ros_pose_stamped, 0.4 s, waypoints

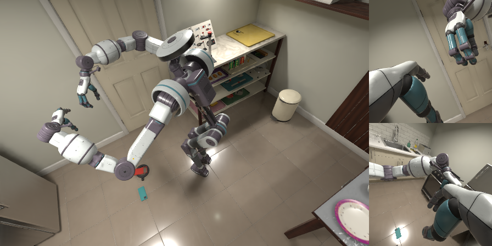R 566 400 1207, -10 2 -99, -8 100 3, 56, tips 21 20 153, 34 96 155, 9 96 155. L 638 565 1160, 30 -39 -87, -76 45 -46, 119, tips 21 14 152, 30 -130 154, 6 -130 154. Base. Camera -471 815 1976, 38 -51 -77, -87 -48 -11
right_pose: {position: {x: 0.5659, y: 0.3999, z: 1.2071}, orientation: {x: 0.039, y: -0.998, z: -0.014, w: 0.049}}
right_gripper: {position: 0.0558}
right_thumb: {thumb_x: 0.0214, thumb_y: 0.0198, thumb_z: 0.1531}
right_index: {index_x: 0.0337, index_y: 0.0958, index_z: 0.1548}
right_middle: {middle_x: 0.0092, middle_y: 0.0962, middle_z: 0.1546}
left_pose: {position: {x: 0.6379, y: 0.5647, z: 1.1605}, orientation: {x: -0.460, y: 0.851, z: -0.250, w: 0.039}}
left_gripper: {position: 0.1190}
left_thumb: {thumb_x: 0.0214, thumb_y: 0.0135, thumb_z: 0.1519}
left_index: {index_x: 0.0299, index_y: -0.1296, index_z: 0.1536}
left_middle: {middle_x: 0.0058, middle_y: -0.1301, middle_z: 0.1545}
base: {forward: 0.0000, left: 0.0000, turn_left: 0.000}

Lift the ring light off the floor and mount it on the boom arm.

right_pose: {position: {x: 0.5653, y: 0.4005, z: 1.2074}, orientation: {x: 0.039, y: -0.998, z: -0.015, w: 0.048}}
right_gripper: {position: 0.0559}
right_thumb: {thumb_x: 0.0215, thumb_y: 0.0193, thumb_z: 0.1535}
right_index: {index_x: 0.0336, index_y: 0.0964, index_z: 0.1548}
right_middle: {middle_x: 0.0092, middle_y: 0.0961, middle_z: 0.1539}
left_pose: {position: {x: 0.6372, y: 0.5649, z: 1.1607}, orientation: {x: -0.460, y: 0.852, z: -0.249, w: 0.040}}
base: {forward: 0.0327, left: 0.0418, turn_left: 0.246}
